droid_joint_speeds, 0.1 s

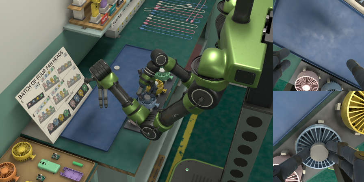R joints -19 -2 132 22 -97 153, 415 -63 81, -1 0 -100, -57 -82 1, 30, tips 0 -24 145, 12 22 146, -12 24 147. L joints -7 28 108 35 -109 141, 581 104 166, 0 0 -100, 42 -91 0, 103, tips 0 61 146, 12 -59 146, -12 -59 147. Torso joints 544. Base. Camera -18 1197 1348, 27 -68 -68, -93 -37 0

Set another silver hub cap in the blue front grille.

[0.00, 0.02, 0.02, 0.00, -0.03, 0.01, 0.70, 0.000, -0.016, 0.000, 0.000, 0.018, 0.000, 0.000, 0.017, 0.000, 0.00, 0.00, 0.00, 0.00, 0.00, 0.00, 0.18, 0.000, 0.000, 0.000, 0.000, 0.000, 0.000, 0.000, 0.000, 0.000, 0.000, 0.000, 0.000, 0.00]
